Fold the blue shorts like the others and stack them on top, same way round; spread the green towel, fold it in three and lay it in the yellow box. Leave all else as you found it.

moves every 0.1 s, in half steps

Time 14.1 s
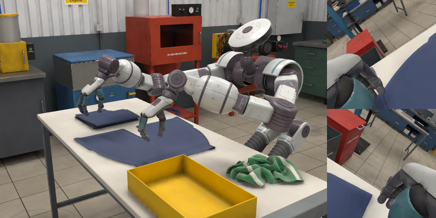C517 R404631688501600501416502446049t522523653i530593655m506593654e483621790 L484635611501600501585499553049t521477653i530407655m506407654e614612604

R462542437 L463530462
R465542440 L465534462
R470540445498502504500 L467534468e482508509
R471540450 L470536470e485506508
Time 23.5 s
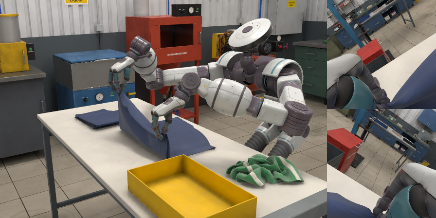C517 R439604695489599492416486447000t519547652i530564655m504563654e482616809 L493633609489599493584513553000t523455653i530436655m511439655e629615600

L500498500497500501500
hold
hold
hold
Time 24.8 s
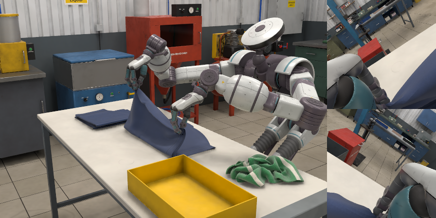C517 R461603708488599492416486447000t519547652i530564655m504564654e501615820 L515632623488599492584515553000t523455653i530436655m511439655e649614612

L496508496 B471500500
hold
hold
hold
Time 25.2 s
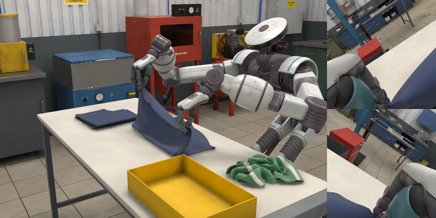C517 R464604710488599492416486447000t519547652i530564655m504563654e507616825 L518633625488599492584514553000t523455653i530436655m511439655e655615616

hold
hold
hold
hold
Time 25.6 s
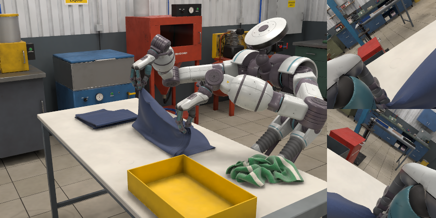C517 R465603711488599492416486447000t519547652i530564655m504563654e507615824 L518632625488599492584514553000t523455653i530436655m511439655e655614616

hold
hold
hold
R502498501
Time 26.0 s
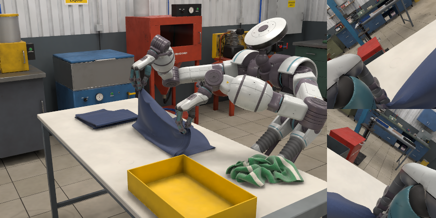C517 R464604710489599492416486447000t519547652i530564655m504563654e507616824 L518633625488599492584514553000t523455653i530436655m511439655e655615616

hold
R504504502 L502502501
R513508509499500502500 L505504503499500502500
R522512518 L510504507
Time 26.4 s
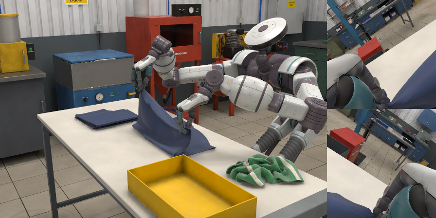C517 R466605711488599492416485447000t519547652i530564655m504563654e507616826 L519633625488599492584515553000t523455653i530436655m511439655e655615616

R530514521498500504500 L513504509498500504500
R533516523498500504500 L513506509498500504500
R537522525498500504500 L513510509496500503500
R540526527498500504500 L515510510496500503500
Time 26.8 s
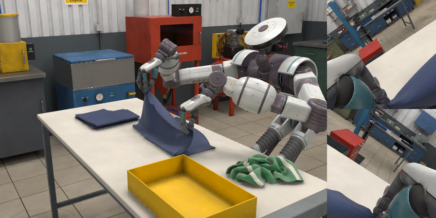C517 R473609716484598490417482448000t519547652i530564655m504564654e508620833 L522635627485598490583518552000t523455653i530436655m511439655e659616615

R541528530496500503500 L517512511497500505500
R543532530496500503500 L519512512497500505500
R543534530498500504500 L519514512497500505500
R544538529498500504500e513528542 L517514511497500505500
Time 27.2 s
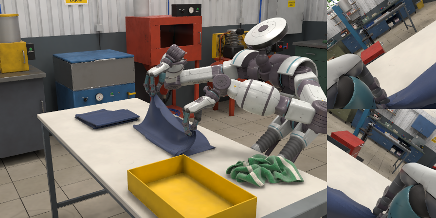C517 R482616722481597488417477448000t519548652i530564655m504564654e510625842 L525637630481597488582522552000t523455653i530436655m511439655e664618614

R541540530497500505500e514530543 L517516511497500505500
R539544529 L517518511496500503500
R538546528498500504500 L517518511496500503500
R538548526498498504500 L517518511498500504500
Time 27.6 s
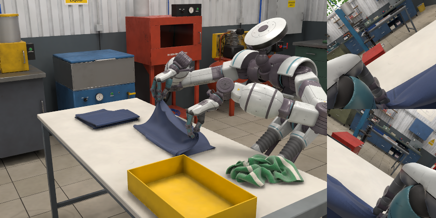C517 R490625728477596486418473449000t519548652i530564655m504564654e513630851 L529641632478597486582526552000t523455653i530436655m511439655e668620614

R537550525498498504500 L516520508498500504500e523504498
R535552524498500504500 L514520507497500505500
R531554522 L514520507497500505500
R530554521499500502500 L513522509
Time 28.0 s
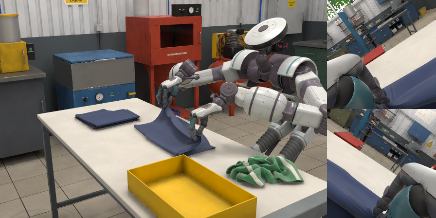C517 R497636733475596484419470449000t519548652i530564655m504563654e518635860 L532645634475596484581530551000t523455653i530436655m511438655e673622614

R529550519496500503500 L512522508496500503500
R529548519 L513522506496500503500
R525546517499500502500 L513522506498500504500
R524542514499500502500 L511522505
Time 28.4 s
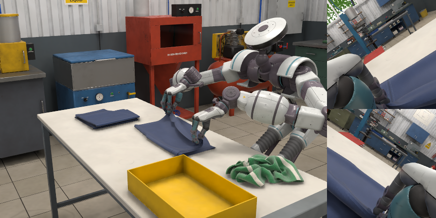C517 R503646736473595483420468450000t519548652i530564655m504563654e522639868 L534650635473595483580532551000t523455653i530436655m511438655e676625614

R521540513499500502500 L507520504499500502500
R517536511499500502500 L507518504497500501500
R513530511499500502500 L507516504496500503500
R512520508499500502500 L505512503
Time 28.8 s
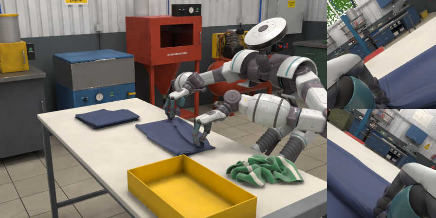C517 R506653738471594482420466450000t519548652i530564655m504563654e525642872 L535654636471594482580534550000t523455653i530436655m511438655e678626614

R506512505
hold
hold
hold
R503498504502500496500 L506502501501500498500
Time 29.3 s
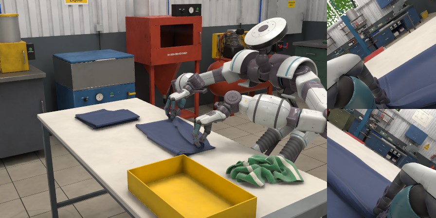C517 R507654739471594481421466450000t519548652i530564655m504563654e525643873 L535654636471594482580534550000t523455653i530436655m511438655e678627614

R506500505504500496500 L511502505502500496500
R509500509506500492500 L516500508502500496500e508488497
R512500508507500490500 L520500510503500495500
R511498510507500490500 L519500507
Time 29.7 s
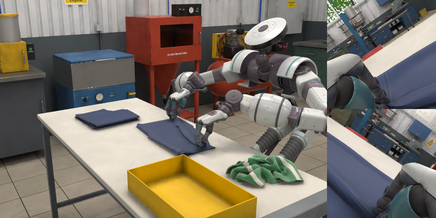C517 R509654740476596485419471449000t519548652i530564655m504563654e525642872 L538654638474595483581531550000t523455653i530436655m511438655e680625614

R510500507506500492500 L515500505502500496500
R504500504 L510500503
L504500502
hold
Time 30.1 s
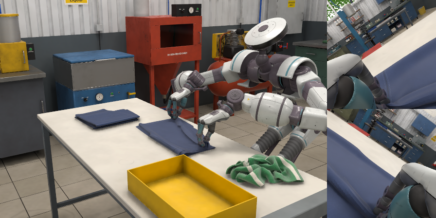C517 R510655741479597487418476448000t519548652i530564655m504563654e524641872 L541654639475596484581530551000t523455653i530436655m511438655e681625614

hold
R501500503t506534485i498473487 L502500501501500498500t503463484m496512493
R503500504501500498500t505521492i499486494m502498497 Lt501476490i498515494m496503497
R504498504t503495499i500512501m501514500 L502498501502500496500t499503498i499491500m498485500
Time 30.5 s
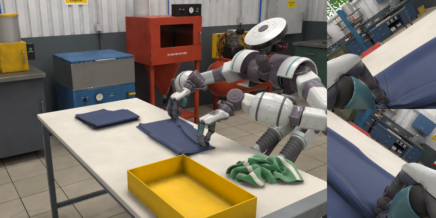C517 R511655742480597487418476448000t520548652i530566656m504565654e524641872 L541655639476596485581528551000t522455653i529435656m507437654e681625614

R504498504502500496500t502476501i499525500m500526501 L504498502t499521501i500475500m499472501
R503498504t501472502i499525500m502521500 L504498502504500497500t500525501i501474500m499475500
R504496502t500479501i500520498m502517500 L504498502i501479499m499482500
R504496502501498498500t500493500i500508499m501508500 L504496502502500496500t500507499i500491499
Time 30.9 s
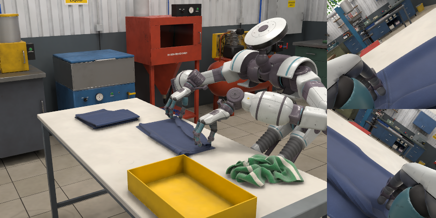C517 R512654742481598488417478448048t522523653i530592655m506591654e524640872 L542654639478597486582526551049t521478654i530408655m506408655e681624614

R505496503502500496500m500504500 L503496504m500497500
R504496502504500497500 L503496504502500496500t500499500
R504498502 L504498502
R502498501501500498500 L504496502502500496500i500501500
